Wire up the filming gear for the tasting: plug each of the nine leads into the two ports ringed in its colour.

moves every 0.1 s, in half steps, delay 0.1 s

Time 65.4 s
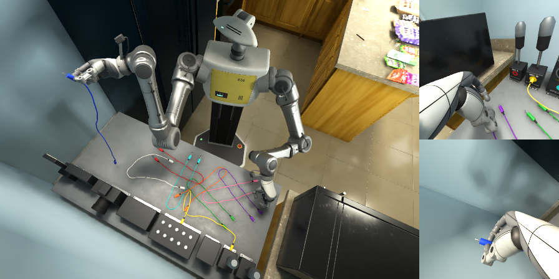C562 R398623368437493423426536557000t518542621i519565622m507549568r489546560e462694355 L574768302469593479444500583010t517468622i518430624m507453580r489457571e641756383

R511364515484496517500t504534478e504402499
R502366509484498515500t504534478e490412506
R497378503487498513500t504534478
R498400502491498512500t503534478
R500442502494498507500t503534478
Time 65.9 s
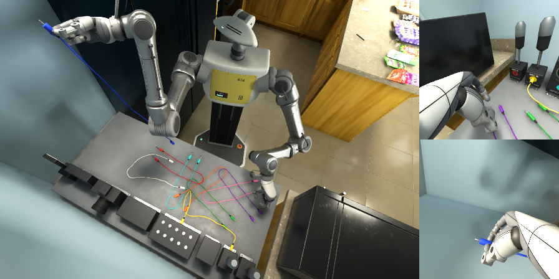C562 R402584372442473423419532550000t518542621i519565622m507549568r489546560e464661356 L574768302469593479444500583010t517468622i518430624m507453580r489457571e641756383

R500482502t503534478
Rt503534478
Rt503532480i509464474
R498500502t502528484i507467479m500500499r500501499
Rt501523487i506471483m500501497r500501498
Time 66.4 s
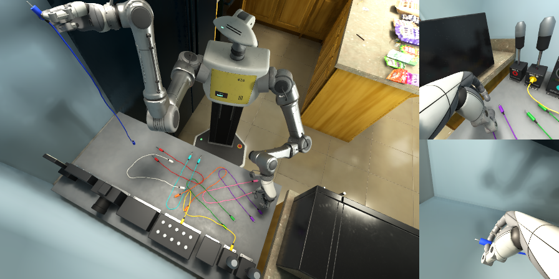C562 R402579371443471423418531549000t518542621i519564622m507549568r489546560e464660356 L574768302469593479444500583010t517468622i518430624m507453580r489457571e641756383

R499500504t500518491i505476487
R497500505t499514493i504480490m500500499
Rt499516493i503481491m500499501
Rt500517493m500499502r500500501
Rt499518493i503482491
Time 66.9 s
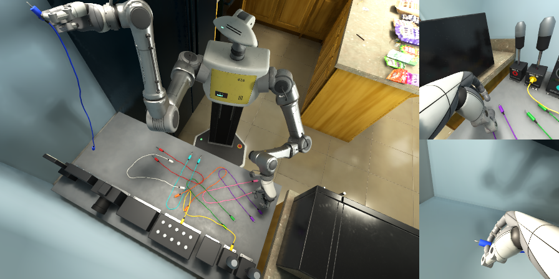C562 R401579372443471423418531549000t518539621i520562623m507549566r489547558e464660356 L574768302469593479444500583010t517468622i518430624m507453580r489457571e641756383

Rt500518492
Rt500518491m500500501 B501503500
Rt500519491 B504513500
Rt500519492i499484491 B508527499
Rt500519492 B512538498
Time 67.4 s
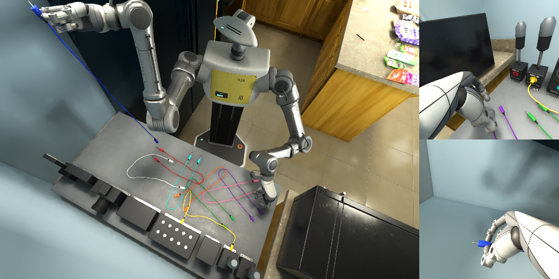C562 R401579371443471423418532549000t518539622i523562623m507549567r489547559e466660355 L575767302469593479444500583010t517468622i518430624m507453580r489457571e643756382

Rt501519492 B512540499
Rt501518491i503483490 B510532500
Rt501518491 B505517500
Rt501519492
Rt501519492
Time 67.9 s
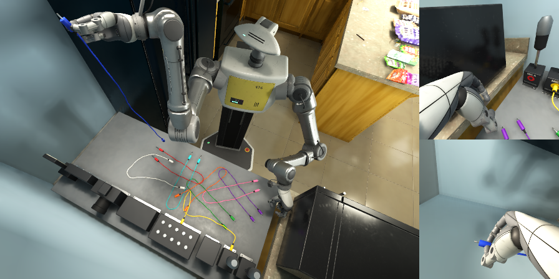C562 R423578360443471423418530549000t518539621i519562623m507549568r489547559e481660347 L594769292468593480444499583010t517468622i518430624m507453580r489457571e658756373

Rt501519492
Rt501519492
Rt501519492
Rt501519492
Rt501519492
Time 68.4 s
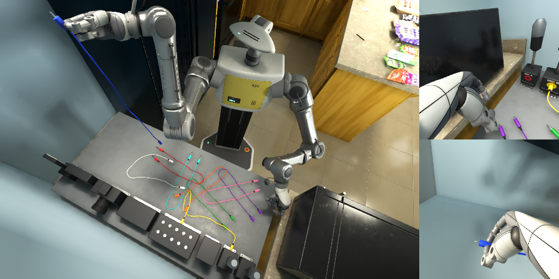C562 R418579363443471423418531549000t518539622i519562623m507549568r489547559e481660347 L590768293469593479444500583010t517468622i518430624m507453580r489457571e658756373

Rt501519492
Rt501519492
Rt501519492
R499526496502500498500t500519492
R494570488507498497500t500519492
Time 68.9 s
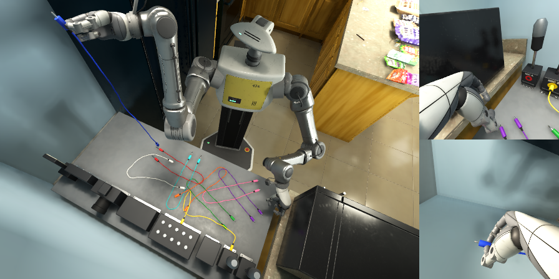C562 R418580363443471423419531549000t518539622i519562623m507549568r489547559e481662347 L590767293469593479444500583010t517468622i518430624m507453580r489457571e658756373

R487608483513498495500t500519492
R481632484518498494500t501523489i504479487e498612491
R474640486520496492500t502527487i505476485r500499501e496616499
R467640493523496491500t502530484i506473481e494610507
R453636500525494489500t503534481i506470478e483602513
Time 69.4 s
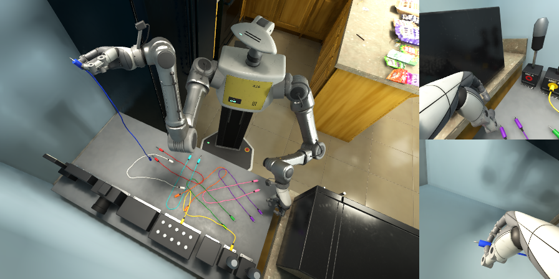C562 R414613358444485418419528551000t518539622i520562623m507549568r489547560e481690346 L591768293469593479444500583010t517468622i518430624m507453580r489457571e658756373

R437628506527494490500t504537478i507467474e469592520
R419616515525494491500t505538476i508466472e457576525
R403606523523494491500t504537476e442566530
R395600532523494491500t504537476e433558536
R396598534523494491500t504536477e434554541
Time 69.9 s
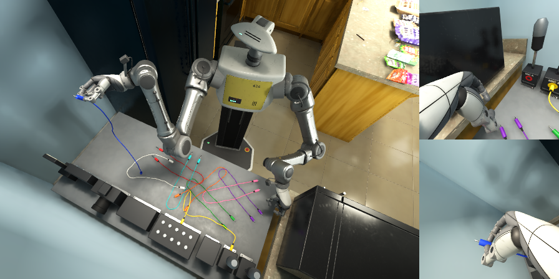C562 R393647361449509415418523552000t518541621i519563622m507549568r489546560e467710354 L591768293469593479444500583010t517468622i518430624m507453580r489457571e658756373

R404604534525492491500t504536477
R418612529525492489500t504536477
R433622524527492488500t504536476
R449630519530494486500t504535476e482576551
R460636514530492484500t504535476
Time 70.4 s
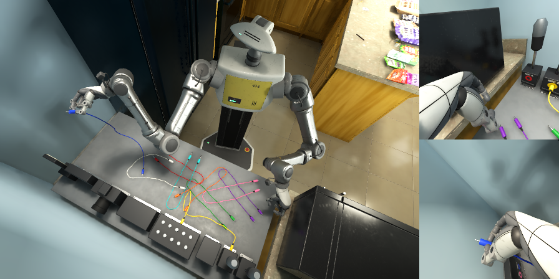C562 R370680368458534416415519550000t518542622i519564622m507549568r489546560e456728367 L590767293469593479444500583010t517468622i518430624m507453580r489457571e658756373

R471638510530492484500t504535476
R474640506530492484500t503535477
R472640504528492484500t503535477
R467638501526492483500t503535477e508558549
R464638498526492483500t503534476
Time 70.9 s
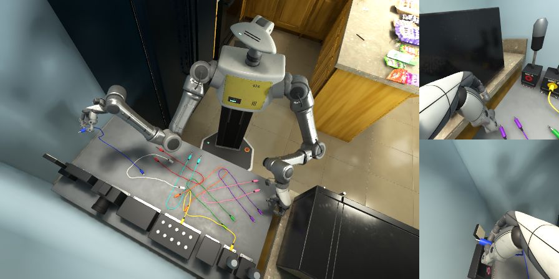C562 R362720370472561426414519548000t518542622i519564622m507549568r489546560e458746380 L591767293469593479444500583010t517468622i518430624m507453580r489457571e658756373

R464638498526492485500t503534476
R464638496522492484500t503534477
R461640491520492486500t503534477
R460636485519492488500t503534477
R461634475517494489500t503534477
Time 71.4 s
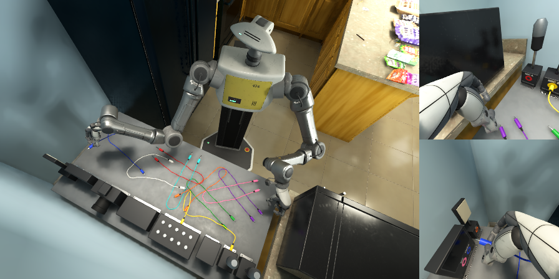C562 R353757370488578438414522545000t518542621i519564622m507549568r489546560e458754389 L590767293469593479444500583010t517468622i518430624m507453580r489457571e658756373

R461628463512494492500t503534477
R465612453507496495500t503534477
R470588450502496498500t503534477
R477566454t503534477
R482546461t503534477
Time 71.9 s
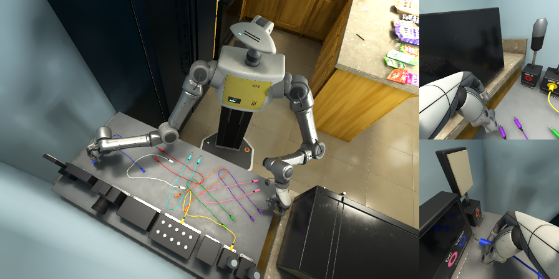C562 R342793359499584446413525542000t518542621i519564622m507549568r489546560e450753395 L590768293469593479444500583010t517468622i518430624m507453580r489457571e658756373

R490526471t503534477
Rt503534477
R501494496t503532479i508465475
Rt501528483i506468480m500500498r500501498
Rt500523486i505472484m500501497
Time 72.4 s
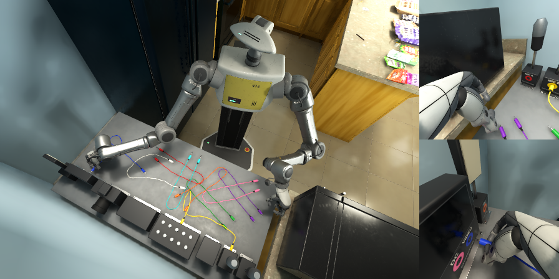C562 R340798354498584446413525542000t518542621i519564622m507549568r489546560e448752394 L590767293469593479444500583010t517468622i518430624m507453580r489457571e658756373

Rt499519490i504477489r500501498
Rt499516492i503481492m500500499
R504494499t499518491m500499501r500500501
R505492497t499518491m500499502
Rt499519491
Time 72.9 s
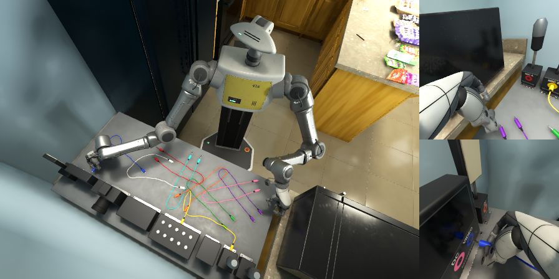C562 R340798354497584446413525542000t518539622i519562623m507549565r489547559e449752394 L590767293469593479444500583010t517468622i518430624m507453580r489457571e658756373

Rt499519491
Rt499519491m500500501
Rt499519491
R500496500t499519491
R497492497502502500500t499519491
R497492495t499519491
R497494495t499519491
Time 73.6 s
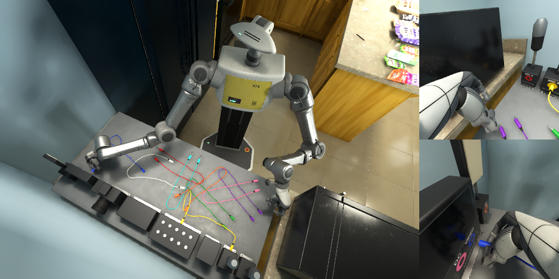C562 R339797353497584447413524543000t518539622i519562623m507549567r489547559e448751393 L590767293469593479444500583010t517468622i518430624m507453580r489457571e658756373

R499496496t499519491
R499496496t499519491
R499496494t499519491
R498496491t499519491
R497496493t499519491
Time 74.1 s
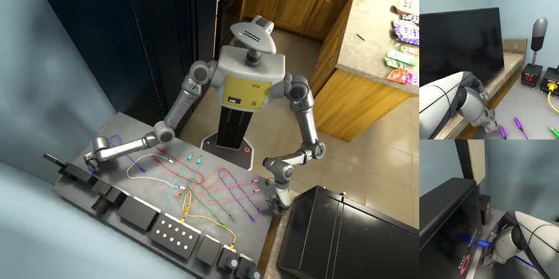C562 R338797351497585447413524543000t518539622i519562623m507549567r489547559e447750393 L590767293469593479444500583010t517468622i518430624m507453580r489457571e658756373

R499496496500500500500t499523489i504480488
Rt500527486i505476484
Rt501530483i506473481
Rt502535479i506470477
Rt503539475i507467473
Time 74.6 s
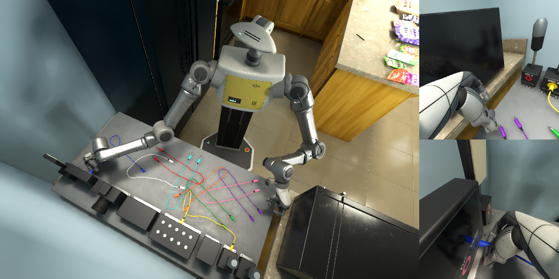C562 R338797351497585447413524543000t518539622i520561623m507549567r489547559e446749392 L590767293469593479444500583010t517468622i518430624m507453580r489457571e658756373

R501498496t504539475
R497498493t504539475i508466473
R496496489t504539475
R494498488t504538475
R493496486t503538475
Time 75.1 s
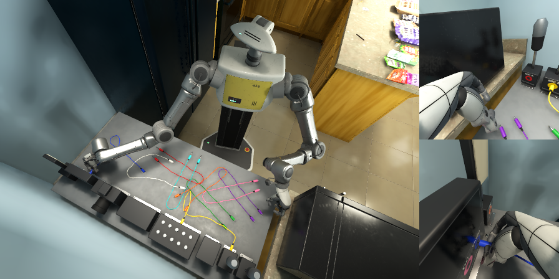C562 R338797350497585447413524543000t518540622i519562623m507549567r489547559e445748392 L591767293469593479444500583010t517468622i518430624m507453580r489457571e658756373

R493496484t503538475
R492496482t506538476i509465472
R492496482t506538476
Rt506538476
Rt506538476
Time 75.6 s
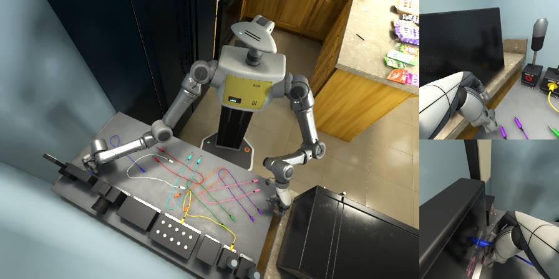C562 R337797348497585447413524543000t518540622i519562622m507549567r489547559e444746392 L591767293469593479444500583010t517468622i518430624m507453580r489457571e658756373

Rt506538476
Rt506538476
R495498493t506538476
R498498500t506538476
R501498504t506538476
R503498507t506538476
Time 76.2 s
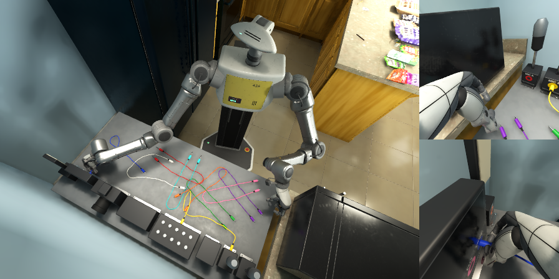C562 R337797348497585447413524543000t518541622i519562623m507549567r489547559e444747392 L591768293469593479444500583010t517468622i518430624m507453580r489457571e658756373

Rt505537475i509465471
Rt505537476i509464471
Rt505537476
R501496504t505537476
Rt505537475
Rt505537475
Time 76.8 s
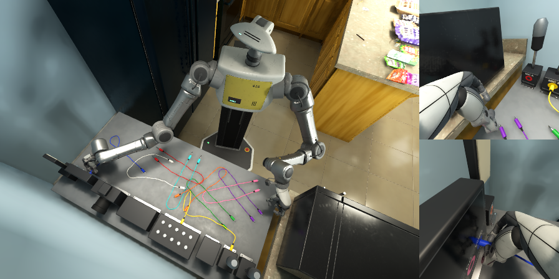C562 R337797348497585447413524543000t518541622i519563623m507549567r489547559e445748392 L590768293469593479444500583010t517468622i518430624m507453580r489457571e658756373

Rt505537475
Rt505537476
Rt505537476
R502496502t505537475
Rt505537475
Rt505537475
Rt505537475
R502496502t505537475
Rt505537475
Rt505537476
Rt505537476
Rt505535477i509465473
Rt502519491i504481490
R501498504498500500500t500499500i500499500
Ri500501500
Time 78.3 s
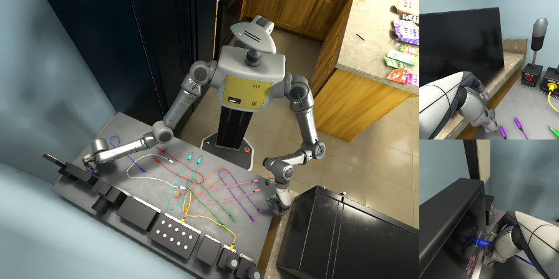C562 R338797348497585447413524543000t518541622i519563623m507549567r489547559e445748392 L590767293469593479444500583010t517468622i518430624m507453580r489457571e658756373

R503498505
Rt500500499i500501499
R502498502500502502500i500501500
R502498502t499495499i499505500m500500501r500499501
R503496503500500500500t499493500i499506501m500499506r500498505
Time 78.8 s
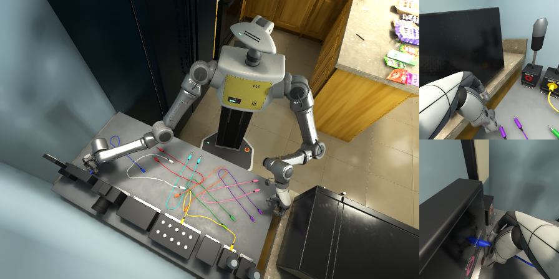C562 R337797349497584446413524543003t518538622i519565623m507549567r489547559e445748392 L590768293469593479444500583010t517468622i518430624m507453580r489457571e658756373

R510476510500498500500t499492500m500498508r500499506
R522446519500494500500t500497500i500501500m500498508r500499506
R545438528502484502500i500499500m500500506r500499506
R566448533503468507500m500500505
R585468531502452509500r500498504
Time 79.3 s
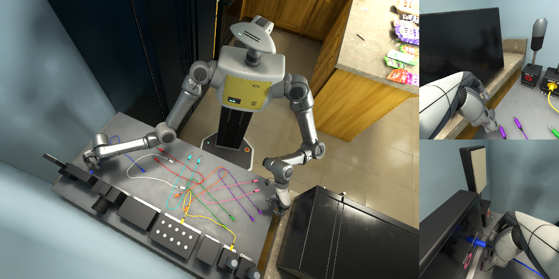C562 R342789352499585447411523539011t516531622i518570623m507547577r489545567e451752392 L590767293469593479444500583010t517468622i518430624m507453580r489457571e658756373

R596482528502438511500
R602492523499432512500
R602496521497430512500
R602502519498428510500
R603512517496428509500
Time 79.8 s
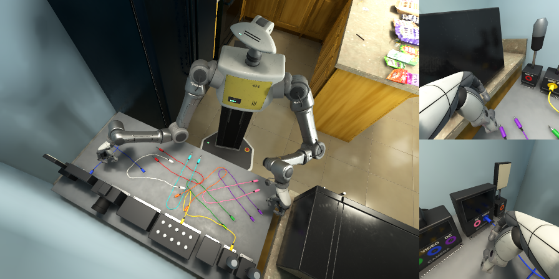C562 R369784359517586452402511486010t517532622i518569623m507547580r489543571e466767404 L590767293469593479444500583010t517468622i518430624m507453580r489457571e658756373

R598522518492434508500
R593532517492440507500
R580536516493450505500
R562536514493462503500
R539526509496476501500
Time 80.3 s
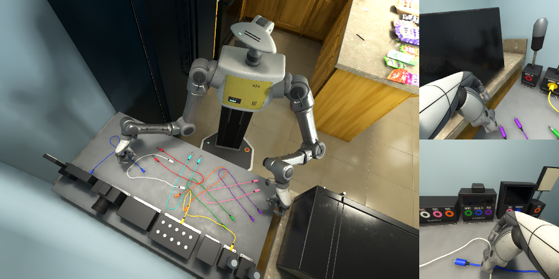C562 R395791363533587464424501435010t517532622i518569623m507547580r489543571e475776421 L591767293469593479444500583010t517468622i518430624m507453580r489457571e658756373

R518510504
hold
R500498502
hold
hold
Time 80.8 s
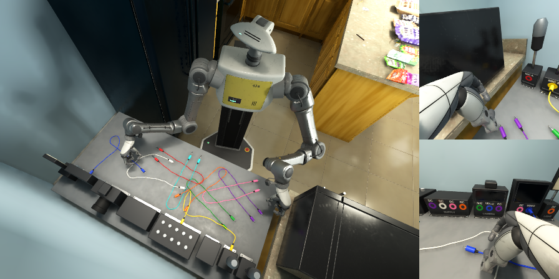C562 R400794364536587466432500427010t517532622i518569623m507547580r489543571e477777424 L590768293469593479444500583010t517468622i518430624m507453580r489457571e658756373

hold
R499500504
hold
hold
hold
R520516484
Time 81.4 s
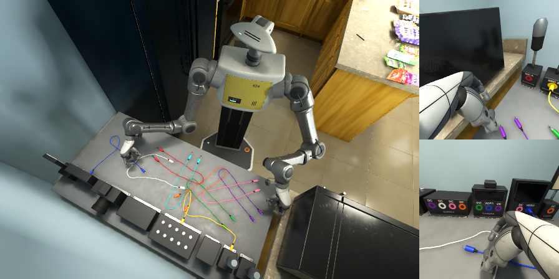C562 R399795365536587466432500427010t517532622i518569623m507547580r489543571e476777424 L590768293469593479444500583010t517468622i518430624m507453580r489457571e658756373

R536534467
R539536464
R531530470
R520526482e521500486
R510526494
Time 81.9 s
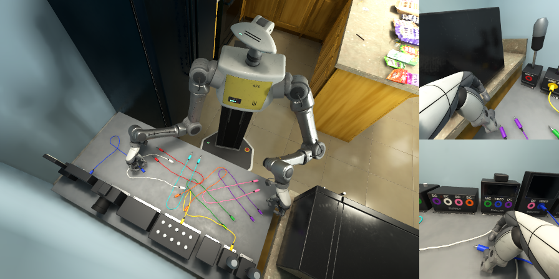C562 R407803357536587466432500427010t517532622i518569623m507547580r489543571e484778422 L591768293469593479444500583010t517468622i518430624m507453580r489457571e658756373

R504524499
R502518500
R502510502
hold
hold
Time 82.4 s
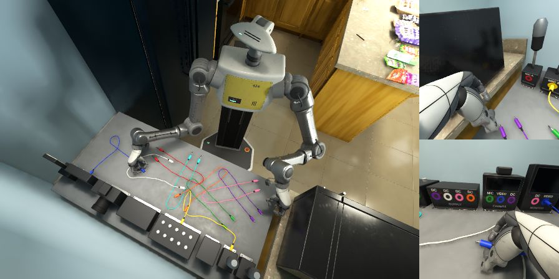C562 R408808356536587466432500427010t517532622i518569623m507547580r489543571e486778422 L591768293469593479444500583010t517468622i518430624m507453580r489457571e658756373

R500498502498498500500t500501500i500499500
R500498502498498498500t501504500i501495500
hold
Rt501504500i501495500
Rt500504500i500495500
Rt501504500
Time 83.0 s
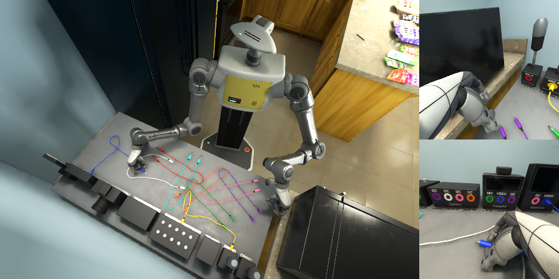C562 R408808356538586466432500427004t517536622i519564624m507547580r489543571e485778422 L591768293469593479444500583010t517468622i518430624m507453580r489457571e658756373

Rt500499500i499500500
Rt501514495i503486492m500500499r500501499
Rt503529486i506472480m500500497r500500497
Rt505539477i509465471m500500496
Rt505537477r500500497
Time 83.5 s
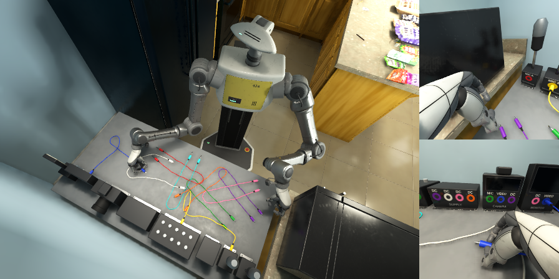C562 R408808356538586466432500427000t518539621i520561622m507547578r489543569e485778422 L591768293469593479444500583010t517468622i518430624m507453580r489457571e658756373

Rt505538477m500500497r500500497
R502496500t505537477m500500497r500500497
R502482500t505537477m500500497r500501497
R502462500500502502500t505536477i509465472m500500497r500501497
R498446500502510500500t505536477i509464472m500500497r500501497
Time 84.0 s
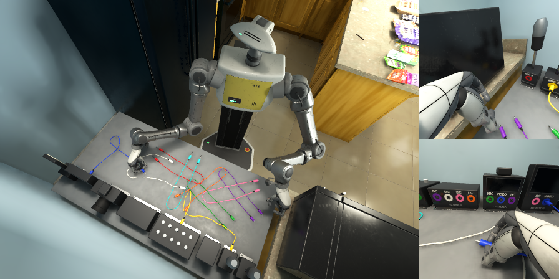C562 R408805356537586466432500427000t518541622i519563622m507547573r489544564e485778421 L590768293469593479444500583010t517468622i518430624m507453580r489457571e658756373

R496438499505522497500t505536477m500500497r500501497
R491436494505536495500t505536477m500500497e521488451
R484434488506550493500t505536477m500501498r500501498e522484446
R476442480507560489500t505536477m500501498r500502499e510484453
R465454472505564489500t505536477m500502499e496486462
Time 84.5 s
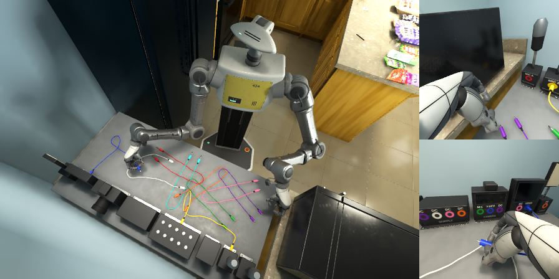C562 R405791354530586460415505447000t518541622i519563622m507547569r489545561e489776413 L591767293469593479444500583010t517468622i518430624m507453580r489457571e658756373

R456474466505566489500t505536477e495480450
R451490460503568488500t504536477e501470431
R454512459501566488500t504535477e502470437
R457532462501566488500t504535477e495476458
R463542465500560490500t504535477e494478464
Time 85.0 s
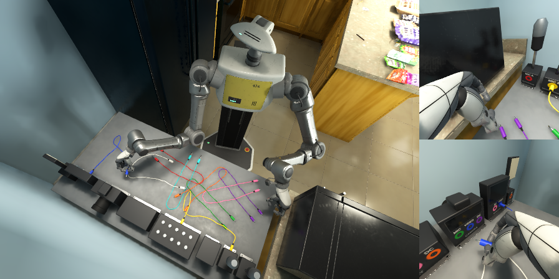C562 R392787343510585448403519512000t518541622i519563622m507549568r489547560e487769397 L591768293469593479444500583010t517468622i518430624m507453580r489457571e658756373

R471542467497550493500t504535477
R477540464498532498500t504535477
R482536461500516500500t504535477
R489522475500506500500t504535477
Rt504535477
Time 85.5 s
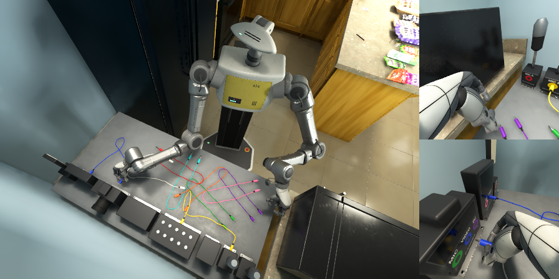C562 R384797334497584446412524542000t518541622i519563622m507549568r489547560e485764390 L591768293469593479444500583010t517468622i518430624m507453580r489457571e658756373

R500500502t504535477
Rt504535477
Rt504535477
R498496498502498498500t504535477
R493494492505496497500t504535477
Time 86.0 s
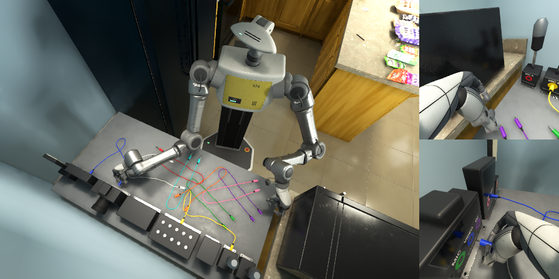C562 R384798333497584446412524542000t518541622i519563622m507549568r489547560e484764390 L591768293469593479444500583010t517468622i518430624m507453580r489457571e658756373

R494494490504496499500t504535477
R497498493t504535477
R497498495t504535477
R497496495t504535477
R497496493t504535477
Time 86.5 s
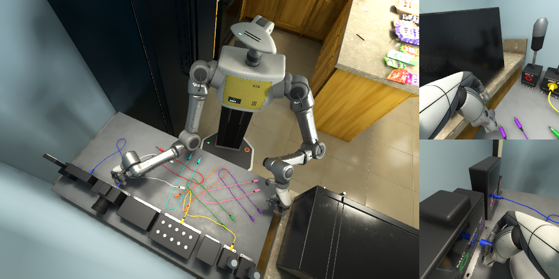C562 R382797330499585448412524541000t518541622i519563622m507549568r489547560e482762388 L591768293469593479444500583010t517468622i518430624m507453580r489457571e658756373

R496498491t504535477
R495498493t504535476
Rt504535476
Rt504536476
Rt504535476
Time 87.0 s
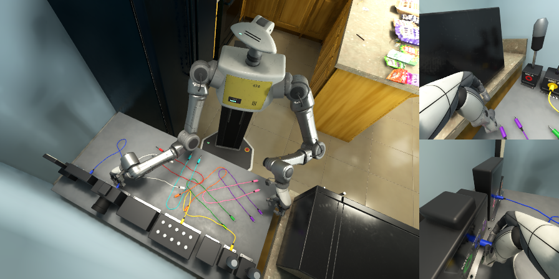C562 R381797329499585448412524541000t518541622i519563622m507549568r489547560e481762387 L591768293469593479444500583010t517468622i518430624m507453580r489457571e658756373

Rt504535476
R498498500t504535476
R497498495t504535476
R494498490t504535476
R493498486t504535476
R491498484t504535476
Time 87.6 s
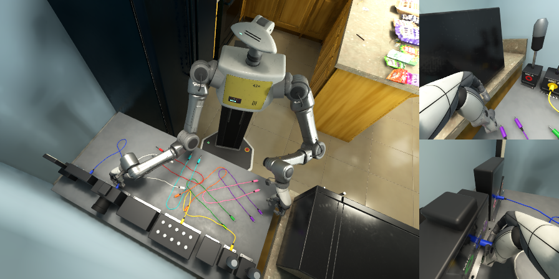C562 R381797328499585448412524541000t518541622i519563622m507549568r489547560e480761387 L591767293469593479444500583010t517468622i518430624m507453580r489457571e658756373

R491498484t504535476
R493498486t505536477i509464472
Rt505536477
R492498488498498500500t505536477
R492498488t505536477
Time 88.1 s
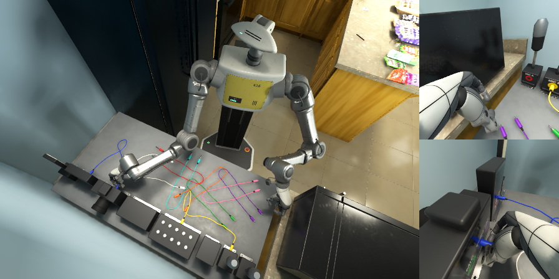C562 R381797327500586448412524541000t518541622i519563622m507549568r489547560e479760386 L591767293469593479444500583010t517468622i518430624m507453580r489457571e658756373

Rt505536477
R494498490t505536477
R497498497t505536477
R500498502t505536477
R501498504t505536477
R503498507t505536477
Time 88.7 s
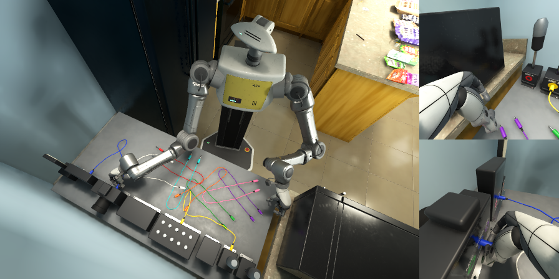C562 R381797327500585448412524540000t518541622i519563622m507549568r489547560e480761386 L591768293469593479444500583010t517468622i518430624m507453580r489457571e658756373

Rt505535477
Rt505535477i509463471
Rt505535477
Rt505535477
Rt505535477
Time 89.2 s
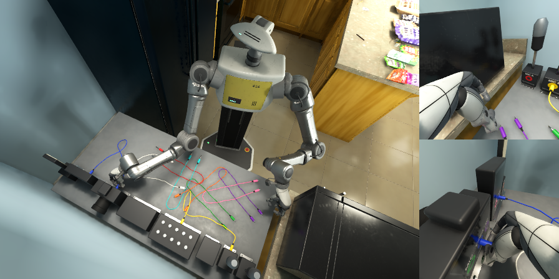C562 R381797327500585448412524540000t518542622i519564622m507549568r489547560e480761387 L591768293469593479444500583010t517468622i518430624m507453580r489457571e658756373

Rt505535477
Rt505535477
Rt504534478i508464473
Rt502518492i504480490
R501498504498502502500t500499500i500499500
Ri500501500
hold
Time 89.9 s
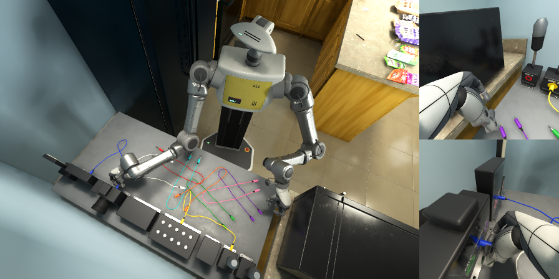C562 R381797327499585447412524540000t518540622i519564623m507549568r489547560e480761387 L591768293469593479444500583010t517468622i518430624m507453580r489457571e658756373

Rt500500499i500501499
Ri500501499
Rt499495500i499505500m500500501r500499501
Rt499492500i499506501m500499506r500498505
R508478512500498500500m500498508r500497507
R520444523502496500500t500496500i500501501m499498508r500497507
R540432531504486501500i500498500m499500506r500499506
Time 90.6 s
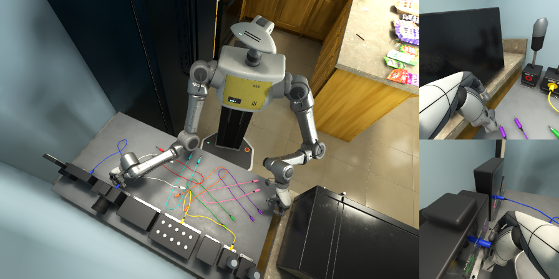C562 R381796328499585447412524540011t517533622i518571623m507548573r489545565e481761387 L590768293469593479444500583010t517468622i518430624m507453580r489457571e658756373

R562440534505470503500t500501500i500498500m500500504
R583452533508454508500e531538552
R598456528510442512500m500500502r500500501e516552584
R606460522507434514500e493556607
R607460516505432513500e463550621
